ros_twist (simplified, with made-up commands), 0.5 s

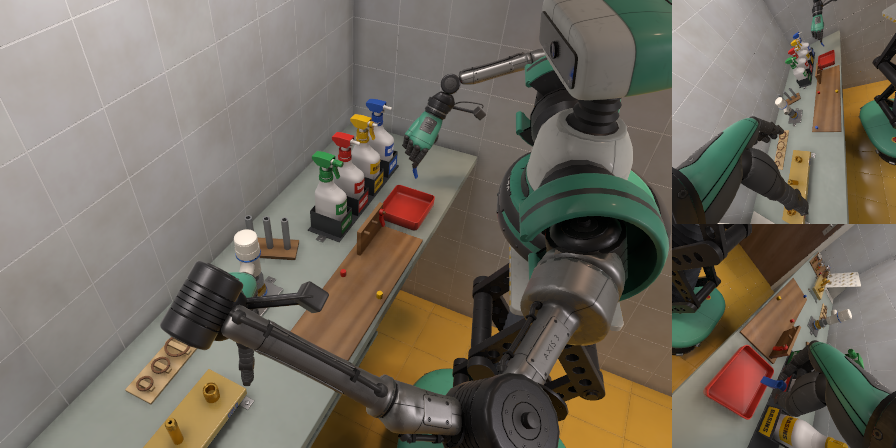R 296 -398 995, 23 -16 -96, 26 96 -9, 5, tips 16 32 124, 16 59 125, 7 45 64, -10 43 57, -22 42 52. L 438 422 1259, 0 0 -100, -35 94 0, 96, tips 15 12 123, 21 -106 124, 4 -106 125, -13 -107 122, -28 -104 102. Base. Camera 220 784 1823, 19 -72 -67, -97 -24 -2

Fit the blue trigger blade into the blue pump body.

right_twist: {linear: {x: 0.074, y: -0.197, z: 0.079}, angular: {x: -0.10, y: 0.02, z: 0.00}}
right_gripper: {position: 0.000}
right_thumb: {thumb_x: 0.000, thumb_y: 0.000, thumb_z: 0.000}
right_index: {index_x: 0.000, index_y: 0.000, index_z: 0.000}
right_middle: {middle_x: 0.000, middle_y: 0.000, middle_z: 0.000}
right_ring: {ring_x: 0.000, ring_y: 0.000, ring_z: 0.000}
right_little: {little_x: 0.000, little_y: 0.000, little_z: 0.000}
left_twist: {linear: {x: 0.000, y: 0.000, z: 0.000}, angular: {x: 0.00, y: 0.00, z: 0.00}}
left_gripper: {position: 0.096}
left_thumb: {thumb_x: 0.000, thumb_y: 0.000, thumb_z: 0.000}
left_index: {index_x: 0.000, index_y: 0.000, index_z: 0.000}
left_middle: {middle_x: 0.000, middle_y: 0.000, middle_z: 0.000}
left_ring: {ring_x: 0.000, ring_y: 0.000, ring_z: 0.000}
left_little: {little_x: 0.000, little_y: 0.000, little_z: 0.000}
cmd_vel: {linear: {x: 0.000, y: 0.000}, angular: {z: 0.000}}
